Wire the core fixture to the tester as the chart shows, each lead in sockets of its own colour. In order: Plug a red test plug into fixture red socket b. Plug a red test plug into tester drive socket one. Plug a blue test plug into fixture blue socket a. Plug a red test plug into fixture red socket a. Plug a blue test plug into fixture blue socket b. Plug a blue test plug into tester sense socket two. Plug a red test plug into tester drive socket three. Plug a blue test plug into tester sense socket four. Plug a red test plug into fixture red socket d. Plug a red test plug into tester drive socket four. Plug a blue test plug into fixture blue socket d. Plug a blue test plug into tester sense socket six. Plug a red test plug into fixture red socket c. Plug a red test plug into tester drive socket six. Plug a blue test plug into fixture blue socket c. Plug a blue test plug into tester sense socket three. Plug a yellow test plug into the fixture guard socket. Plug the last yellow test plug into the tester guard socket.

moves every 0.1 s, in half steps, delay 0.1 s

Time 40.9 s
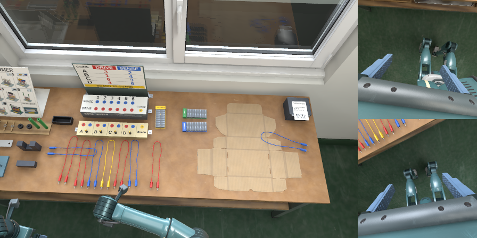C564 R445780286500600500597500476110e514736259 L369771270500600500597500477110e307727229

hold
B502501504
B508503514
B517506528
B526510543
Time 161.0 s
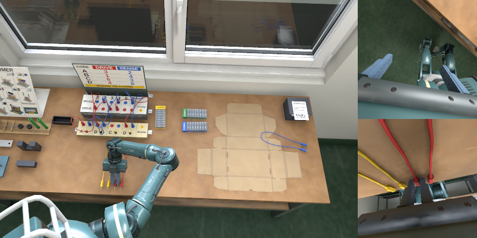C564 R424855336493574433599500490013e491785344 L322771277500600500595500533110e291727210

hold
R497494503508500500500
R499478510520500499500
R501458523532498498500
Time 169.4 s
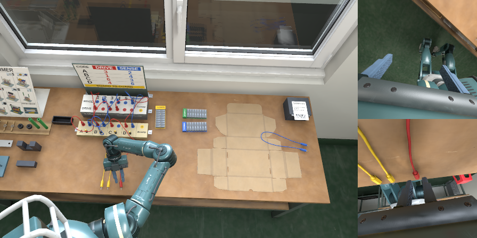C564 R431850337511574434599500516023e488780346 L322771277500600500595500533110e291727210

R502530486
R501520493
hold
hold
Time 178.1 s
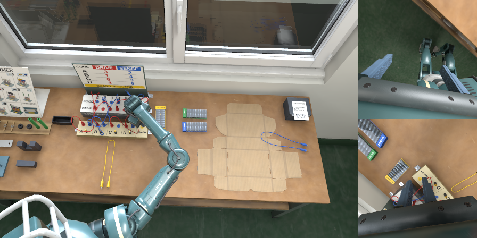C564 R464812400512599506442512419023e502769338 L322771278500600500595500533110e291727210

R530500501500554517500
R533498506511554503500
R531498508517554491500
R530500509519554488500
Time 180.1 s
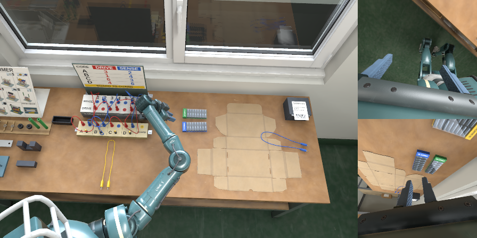C564 R499812407559580506470516594023e501772338 L322771277500600500595500533110e291728210

R528502505519552488500
R524502504518548490500
R520502502514540491500
R514500502510528495500
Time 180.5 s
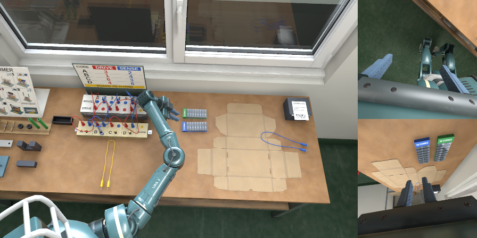C564 R504812408565575493506504600023e496773342 L322771278500600500595500533110e291728210

R509500503506518497500
hold
R500500500
hold
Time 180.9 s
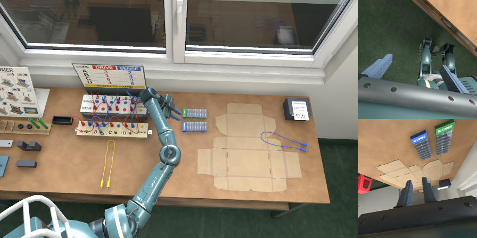C564 R506812408566574488518500598023e494773343 L322771278500600500595500533110e291728210

hold
hold
B499497499
B498494499
B498491498
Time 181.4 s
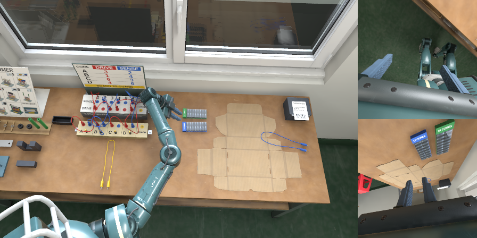C564 R507812408566574488518500598023e495773343 L323771278500600500595500532110e293728210

B497489498
B496486497
B495483496
B494480495
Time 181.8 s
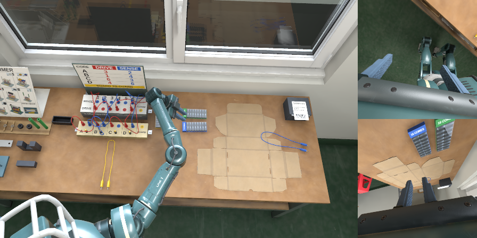C564 R513812407566574488518500598023e500773343 L328771278500600500595500532110e296728211

B493478495
B493475495
B492473494
B491471493
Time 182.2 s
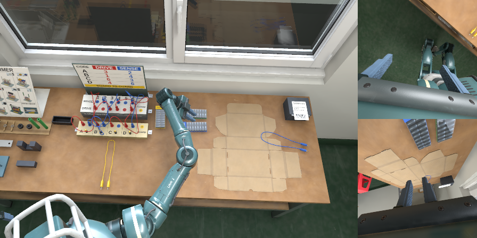C564 R528812406565574487520500598023e514773342 L340771280500600500595500530110e308728214

B491469493
B491467493
B490465492
B489464491
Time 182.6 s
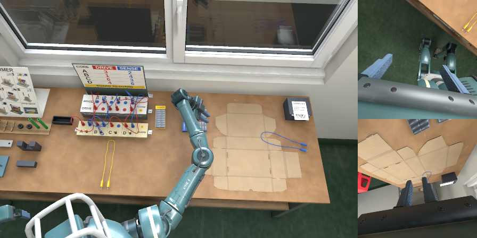C564 R543812404565574485522500598023e526773340 L353771282500600500596500528110e318728216

B488462491
B488461492
B488461491
B489460491
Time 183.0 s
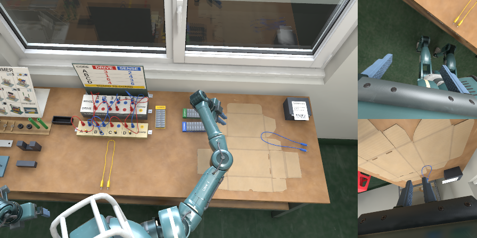C564 R564812401565574484524500597023e545773338 L371771284500600500597500526110e334728218

B488459491
B488459491
B488459490
B488460491
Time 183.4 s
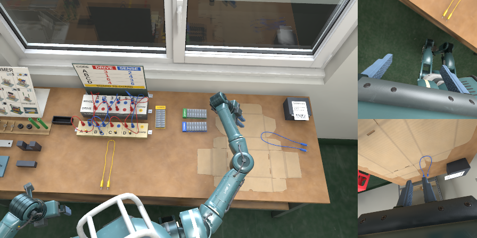C564 R586812397564574482527500596023e565773335 L390771286500600500597500523110e351728221

B488460491
B488460491
B488460491
B489462492
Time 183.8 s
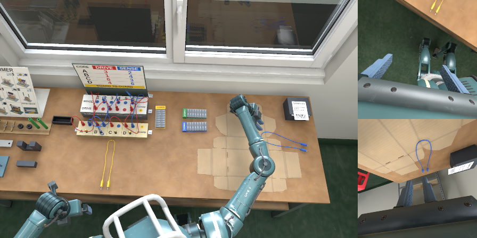C564 R608812393564574480530500596023e585773331 L409771287500600500598500521110e368728223

B489463492
B490465492
B490466492
B491468493
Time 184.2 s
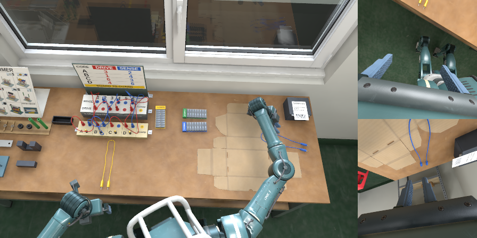C564 R628812389563575479532500595023e604773327 L426771287500600500598500518110e384728225

B491470493
B492473494
B492474494
B493477495
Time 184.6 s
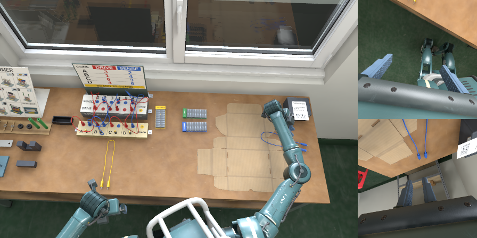C564 R645812384563574477534500594023e622773323 L441771287500600500599500516110e400728226

B494479495
B495482496
B495484496
B496487497
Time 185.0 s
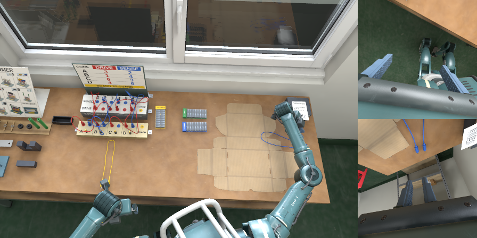C564 R654812382562574477535500594023e629773321 L449771287500600500599500515110e406728226

B497490498
B498493499
hold
hold
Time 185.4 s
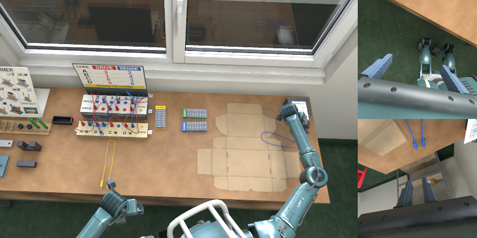C564 R659812381562574476535500593023e635773320 L453771287500600500599500514110e411728226

hold
hold
hold
R506526500
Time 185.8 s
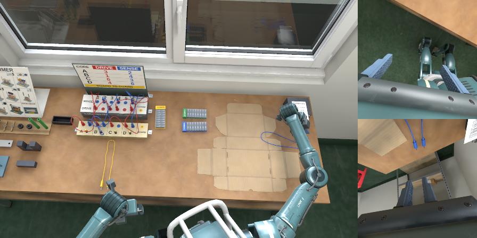C564 R659812381562574476535500593023e635773320 L453771287500600500599500514110e411728226

R510554501
R516582501
R517596502
R517600502
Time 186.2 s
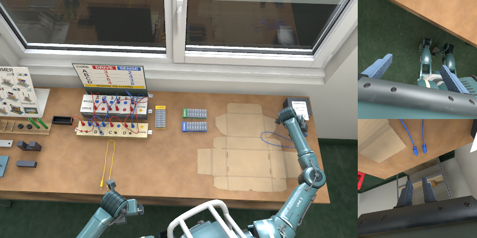C564 R661825381562574476536500593023e635777320 L453771287500600500599500514110e411728226

R517596502
R516580501
R510560501500498500500
R506532500
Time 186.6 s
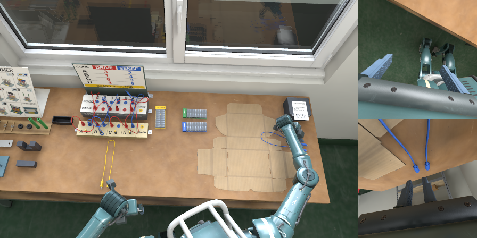C564 R665843381563574476536500593023e632785321 L453771287500600500599500514110e411728226

hold
hold
hold
hold
R515512495501498501500
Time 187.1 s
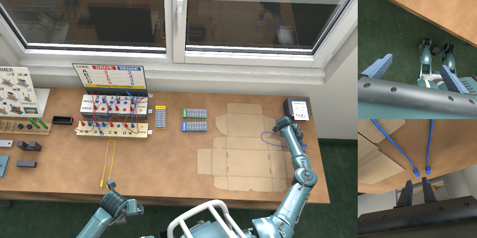C564 R665846381563574476535500594023e631787321 L453771287500600500599500514110e411728226

R529524489
R531530488500498500500
R522530491
R517532494500498500500
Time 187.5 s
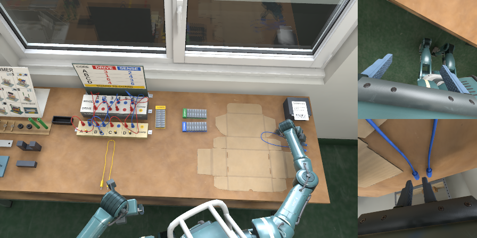C564 R670851379563574478533500594023e633789320 L453771287500600500599500514110e411728226

R513532495
R507520498
hold
hold
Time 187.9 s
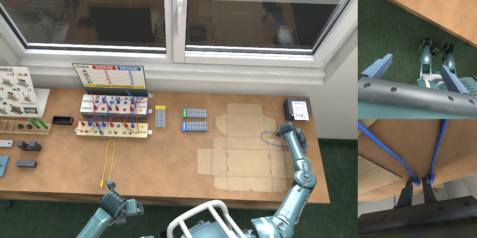C564 R672855378563574478533500594023e632791320 L453771287500600500599500514110e411728226

hold
R503506500500500500477
hold
hold
hold
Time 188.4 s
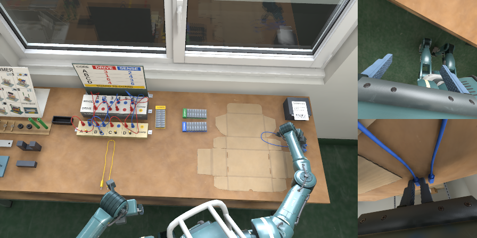C564 R672855379563574478533500594013e632791320 L453771287500600500599500514110e411728226

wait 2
R501490499
R501460499
R501426501500496500500
R499406501497490503500
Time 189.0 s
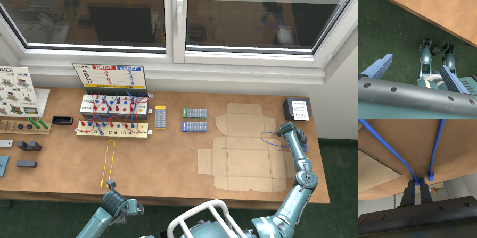C564 R672852378563574478533500594013e634789319 L453771287500600500599500514110e411728226

R499412501492478506500
R499436501488460510500
R497456503483448512500
R496462504482444513500
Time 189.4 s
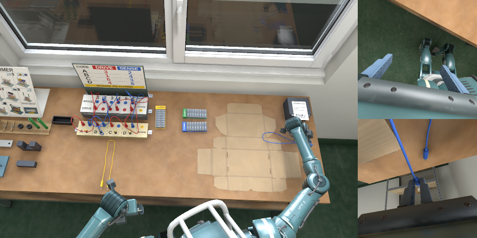C564 R672835379563576485516506598013e641781313 L453771287500600500599500514110e411728226

R493462504483444515500
R493462504483444515500
R492462503482444516500
R492462503481446515500
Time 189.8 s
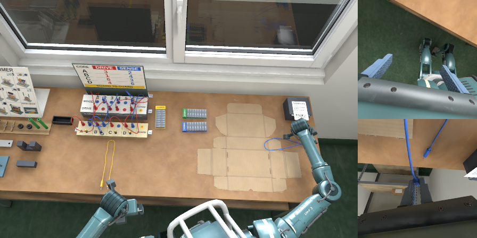C564 R670827380558582500475518595013e647777305 L453771287500600500599500514110e411728226

R493462502482444513500
R493462502483444515500
R492462500483444515500
R490462502482444513500
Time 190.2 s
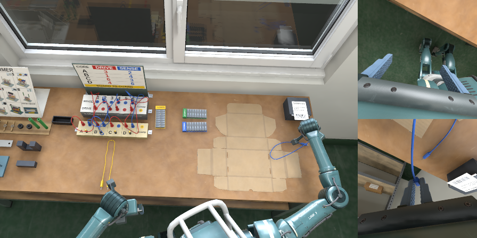C564 R669819380546588510438524574013e650774300 L453771287500600500599500514110e411728226

R492462500482444513500
R492462500481444515500e499482499
R490460499482444516500
R490460499483444515500
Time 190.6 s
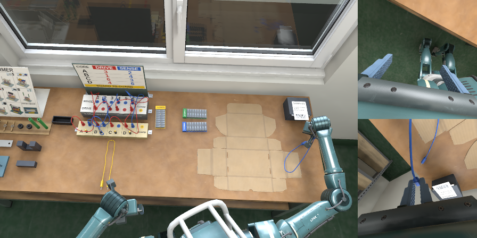C564 R667809380529595514409523535013e651771299 L453771287500600500599500514110e411727226

R491462497482444513500
R491462497482444513500
R490460496482444513500
R491460495482444513500
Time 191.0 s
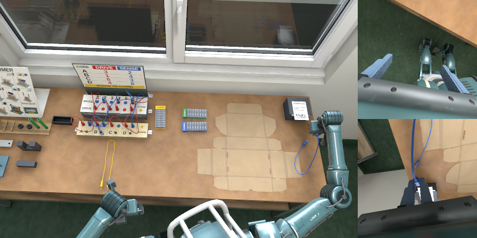C564 R665802380515598512401516498013e649768302 L453771287500600500599500514110e411727226

R491460495482442513500
R493460496485442510500
R496456496489444500500
R499450499495446485500
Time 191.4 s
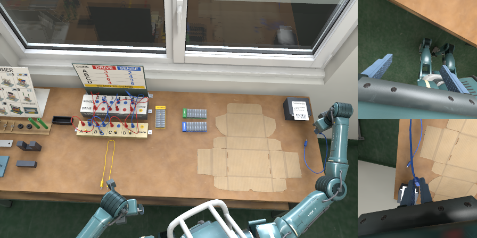C564 R663794379502600503410504457013e644764309 L453771287500600500599500514110e411727226

R500446500501446476500
R501446501503446473500
R504446501503446473500
R503446503503446473500
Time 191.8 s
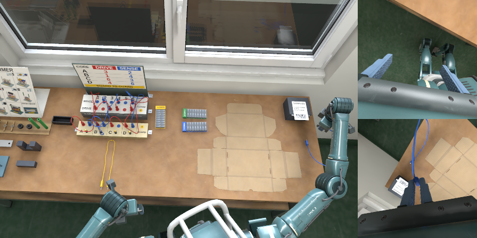C564 R663781379517598507439516423013e643759308 L453771287500600500599500514110e411727226

R500444503504444476500
R500446503504446476500
R500444503503446473500
R499444504503446473500
